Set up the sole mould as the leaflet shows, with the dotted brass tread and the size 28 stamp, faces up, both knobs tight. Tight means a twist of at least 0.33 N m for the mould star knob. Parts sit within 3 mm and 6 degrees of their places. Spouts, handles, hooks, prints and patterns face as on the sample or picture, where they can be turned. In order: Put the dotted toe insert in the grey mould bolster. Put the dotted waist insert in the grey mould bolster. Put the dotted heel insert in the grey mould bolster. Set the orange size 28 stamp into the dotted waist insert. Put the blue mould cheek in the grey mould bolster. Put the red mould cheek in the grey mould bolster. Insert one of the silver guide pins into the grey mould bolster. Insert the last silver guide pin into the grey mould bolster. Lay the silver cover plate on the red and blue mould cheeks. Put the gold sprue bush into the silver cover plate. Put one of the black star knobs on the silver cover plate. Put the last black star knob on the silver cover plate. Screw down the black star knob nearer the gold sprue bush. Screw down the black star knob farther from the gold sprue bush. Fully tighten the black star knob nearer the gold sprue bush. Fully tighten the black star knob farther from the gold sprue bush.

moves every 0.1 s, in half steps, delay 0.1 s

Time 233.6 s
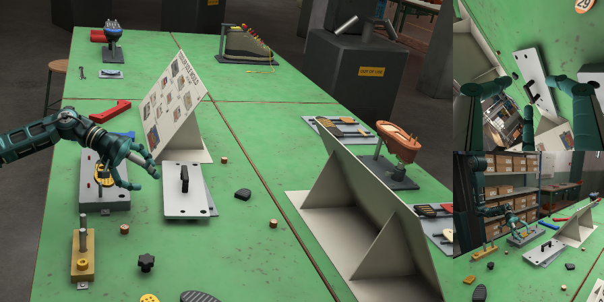C526 R464658516575564517446544572066t500459652i536521653m464521652e353640488

R547494444501518488500
R529498461506518499500
R513500479537534505500
R503500492571554508500
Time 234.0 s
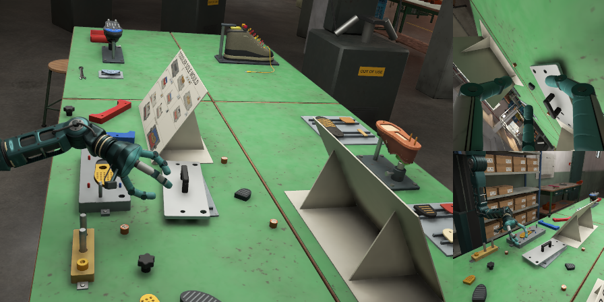C526 R473657505580559509460542582066t500459652i536521653m464521652e358640491

R500500500587564509500
R501500502590566510500
R501500502590566510500
R500500500588566511500
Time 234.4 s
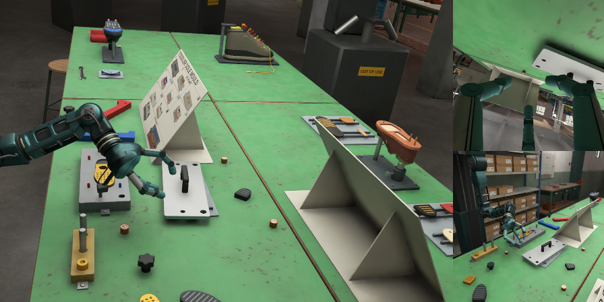C526 R473657504581558509504480598066t500459652i536521653m464521652e367640495

R499500498588564511500
R500500500590564510500
R500500500592566509500
R500500500590564510500
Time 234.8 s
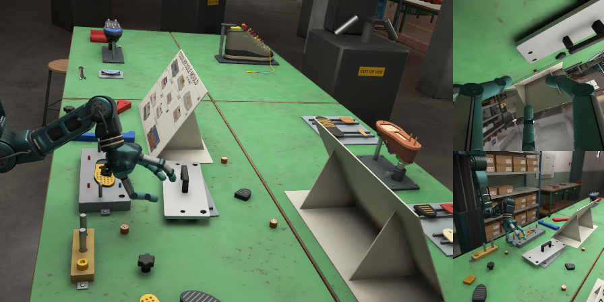C526 R473657505581558508546428553066t500459652i536521653m464521652e376639496

R500500500590564510500
R500500500592564509500
R500498500592566509500
R498500501590564510500
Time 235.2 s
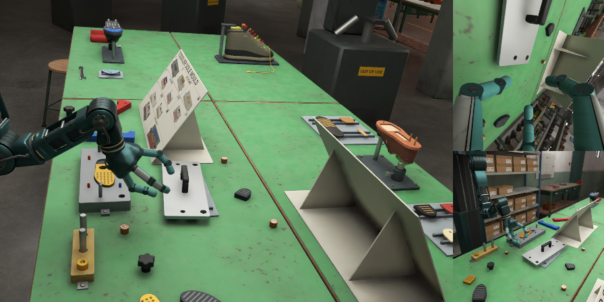C526 R474657504581558508558423473066t500459652i536521653m464521652e378638494

R498500501589564508500
R498500501591566508500
R498500501591566508500
R500500500591564508500
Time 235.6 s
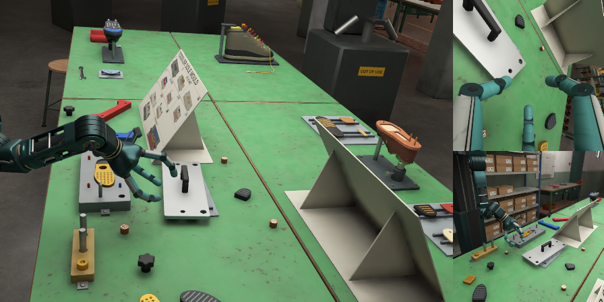C526 R473656504580559508532468411066t500459652i536521653m464521652e372639491

R500500500591564508500
R500500500591564508500
R500500500591566508500
R500500500589566508500
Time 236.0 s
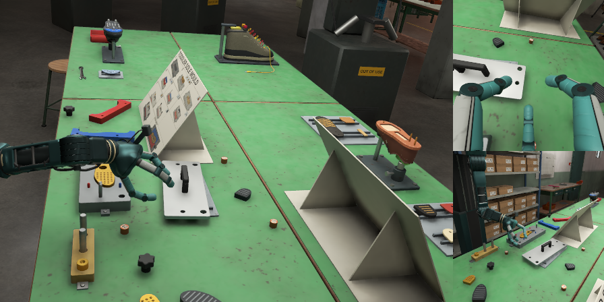C526 R474656504580559509485534407066t500459652i536521653m464521652e362640492

R498500501588566506500
R501500497582564507500
R506502484551544506500
R514502467517522508500
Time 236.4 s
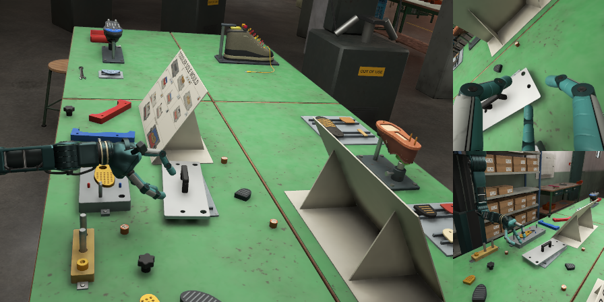C526 R473657504580560508448575458066t500459652i536521653m464521652e353640493

R520506447499516518500
R522510431496516526500
R518514422497518532500
R512518420498518536500
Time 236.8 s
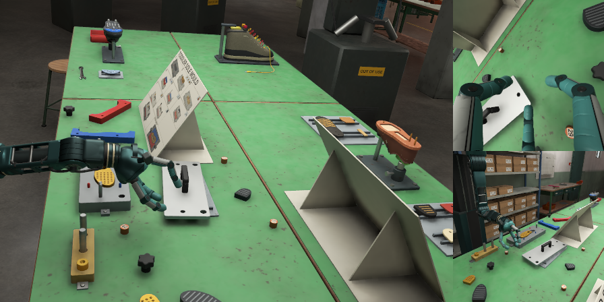C526 R478660490569573499431564467066t500459652i536521653m464521652e361640493

R507518418500518535500
R506520416502518534500
R505520412502518534500
R504520411505518535500
